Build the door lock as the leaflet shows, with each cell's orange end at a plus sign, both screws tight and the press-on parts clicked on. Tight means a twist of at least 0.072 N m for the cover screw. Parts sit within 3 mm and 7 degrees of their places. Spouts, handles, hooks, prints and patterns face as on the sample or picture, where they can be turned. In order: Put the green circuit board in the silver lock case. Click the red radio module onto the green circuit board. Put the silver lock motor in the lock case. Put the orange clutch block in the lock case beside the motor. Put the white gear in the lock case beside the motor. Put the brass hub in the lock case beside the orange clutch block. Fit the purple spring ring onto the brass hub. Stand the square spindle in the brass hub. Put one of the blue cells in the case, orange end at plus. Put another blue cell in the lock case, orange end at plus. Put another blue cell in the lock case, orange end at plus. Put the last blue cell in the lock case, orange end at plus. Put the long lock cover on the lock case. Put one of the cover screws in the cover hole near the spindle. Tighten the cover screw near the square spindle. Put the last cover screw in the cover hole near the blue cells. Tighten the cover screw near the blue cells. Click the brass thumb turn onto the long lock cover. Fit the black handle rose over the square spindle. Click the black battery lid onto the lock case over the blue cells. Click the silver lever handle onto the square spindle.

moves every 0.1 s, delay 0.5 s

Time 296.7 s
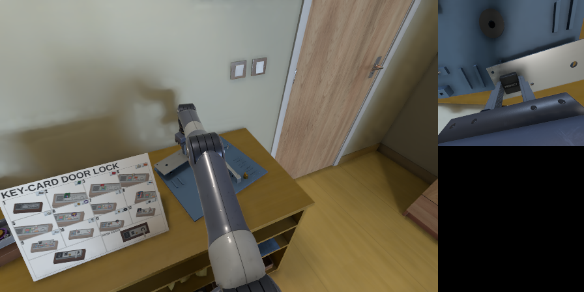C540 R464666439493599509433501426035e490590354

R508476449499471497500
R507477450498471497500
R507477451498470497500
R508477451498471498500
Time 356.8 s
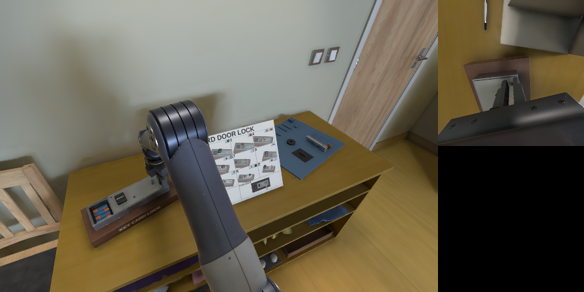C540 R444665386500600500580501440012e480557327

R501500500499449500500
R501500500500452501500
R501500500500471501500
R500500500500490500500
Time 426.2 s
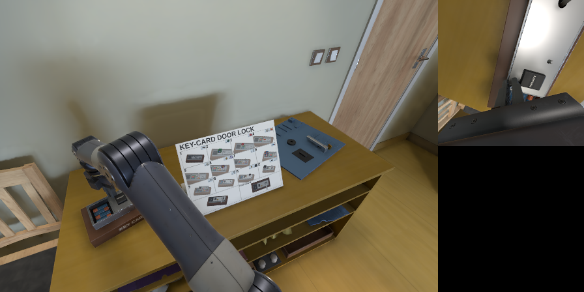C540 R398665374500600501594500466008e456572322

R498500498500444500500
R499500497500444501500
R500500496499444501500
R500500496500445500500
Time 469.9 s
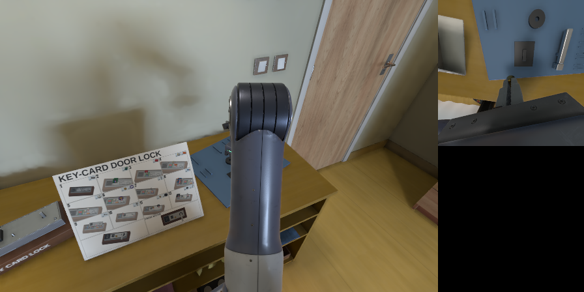C540 R514648393501600501559499581005e513544321

R455489473499483500500
R455491473500484501500
R455493475500485501500
R454495476500485500500
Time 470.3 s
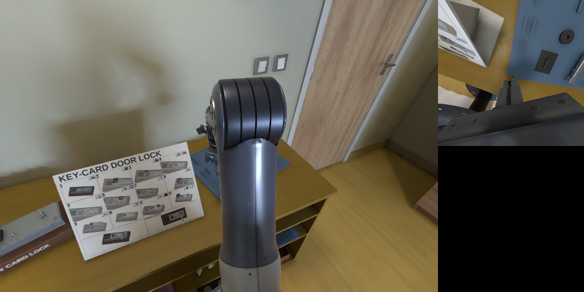C540 R497642382500600501540499592005e508540312

R453497477500486500500
R453498477499487501500
R453499478499488501500
R453500480500489501500
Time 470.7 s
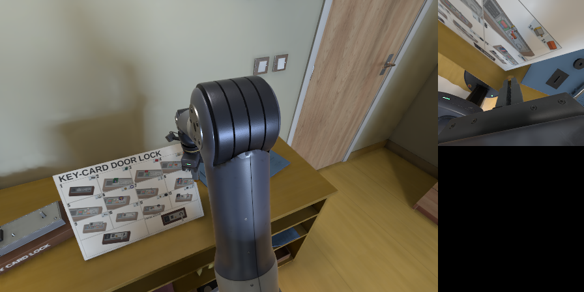C540 R477638371500600501516499599005e503536303

R458500482500490500500
R467500485500493500500
R481499491500496501500
hold
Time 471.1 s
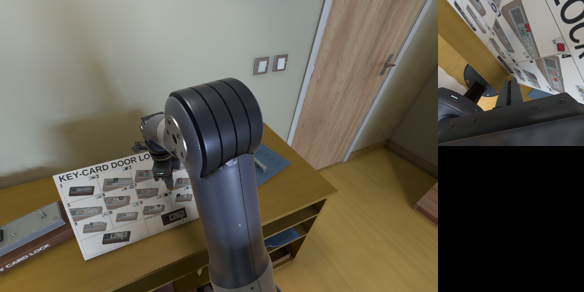C540 R454637360501600500492500600005e495536299

hold
hold
hold
hold
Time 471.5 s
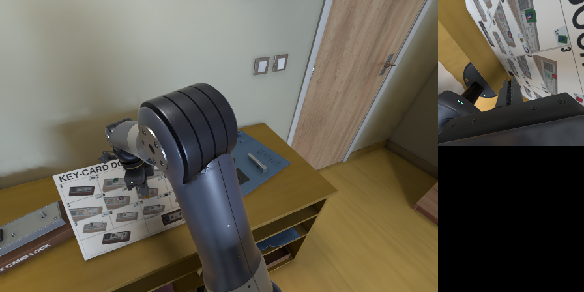C540 R439637354501600501481500598005e489538299

hold
R502500501
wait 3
B501503500
B502512500
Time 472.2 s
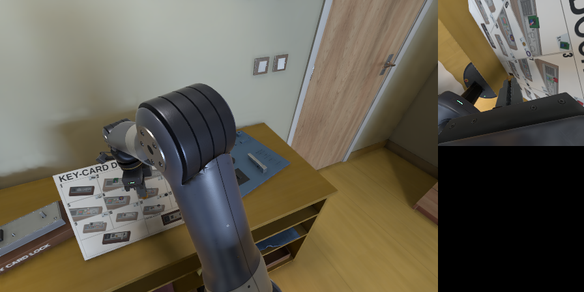C540 R439637354500600500481500598005e489538299

B504525500
B507538500
B509548500
B510555500
B510559500
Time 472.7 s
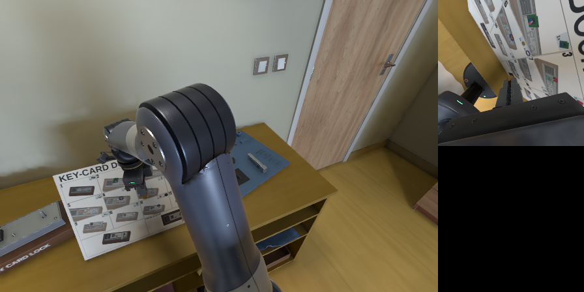C540 R439637354500600500481500598005e489538299

B511561500
B510558500
B510554500
B508546500
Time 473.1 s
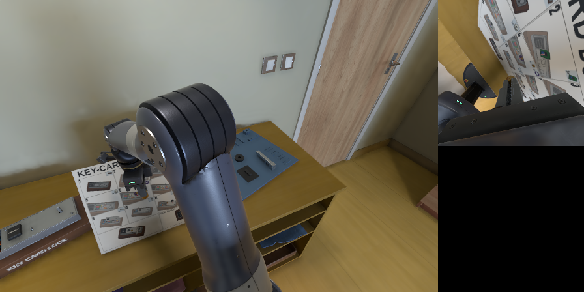C540 R439637354500600500481500598005e489538299

R502499500 B507537501
B504525501
B502512500
hold
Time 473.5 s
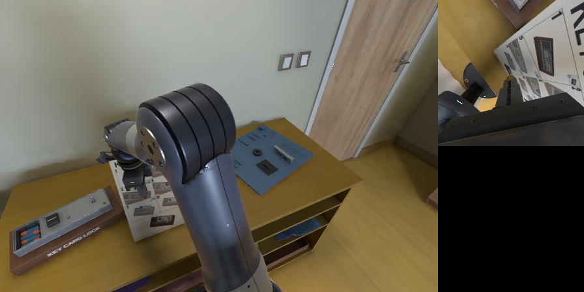C540 R439637354500600500481500598005e487538298

hold
hold
hold
hold
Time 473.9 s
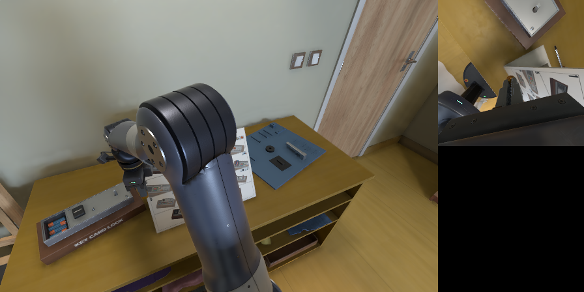C540 R439637354500600500481500598005e490538299

hold
R493500500500499500500
R484501501500497500500
R472503502500494500500
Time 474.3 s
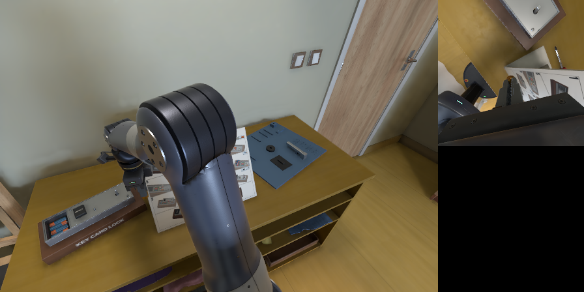C540 R439637354500600500481500598005e489538299

R463504503500491500500
R455505503500489500500
R452506503500487501500
R451506503500486501500
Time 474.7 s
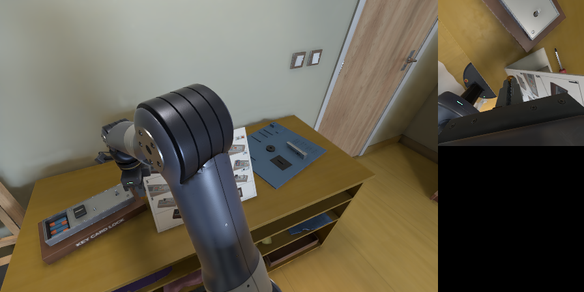C540 R437637354500600500480500598005e488538299

R451506504500485501500
R452508503500486500500
R454511503500488500500
R462515502500490501500
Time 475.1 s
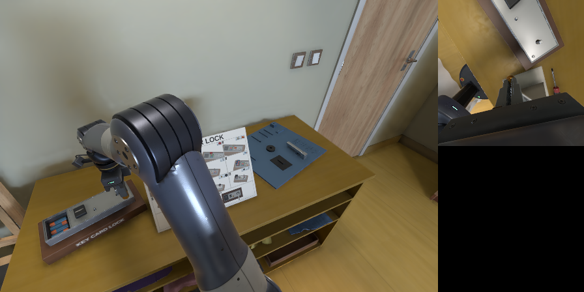C540 R417640356501600500464500593005e475546305

R473518502500493501500
R487516501500496501500
R497513500
R502507500
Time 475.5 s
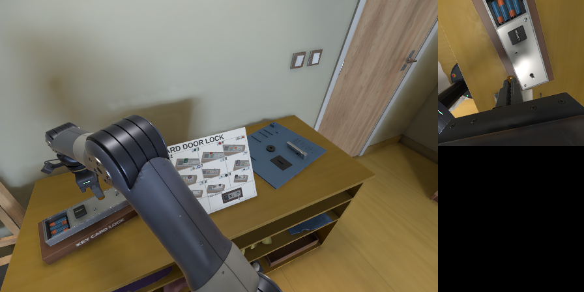C540 R395644358501600500445501584005e460559310

R502502500
hold
hold
hold
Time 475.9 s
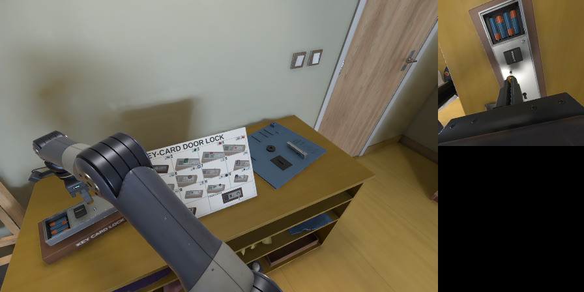C540 R387651358501600500439500579005e454566313

hold
hold
R502498499
hold
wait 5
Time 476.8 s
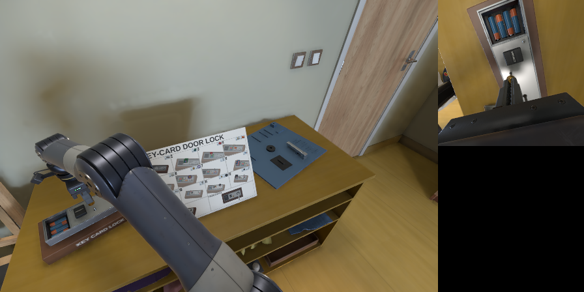C540 R388652358500600500439500579005e454566313

R501502500
R501506500
R501508500
R500507500
R501508499
R501508499
R501507500
R501506500
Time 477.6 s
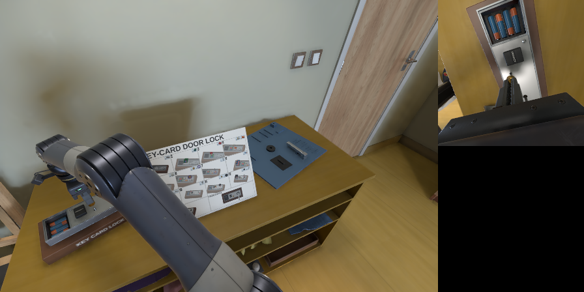C540 R388654358500600500439500579005e453567313

R502503500
R502501499
hold
hold
